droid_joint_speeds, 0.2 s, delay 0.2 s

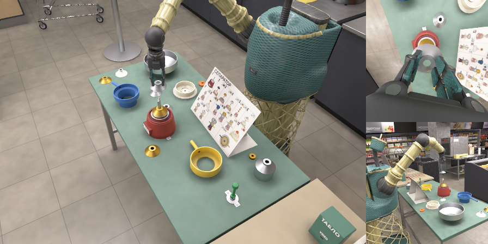R joints 140 14 39 86 -36 -70 -25, 794 -45 338, 0 0 -100, -90 44 0, 35. Torso joints 541. Base. Camera 1262 999 1192, -36 -61 -71, -86 50 0

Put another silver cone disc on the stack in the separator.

[-0.16, 0.00, -0.03, 0.13, -0.12, 0.23, -0.20, 0.75, 0.000, 0.000, 0.000, 0.00]
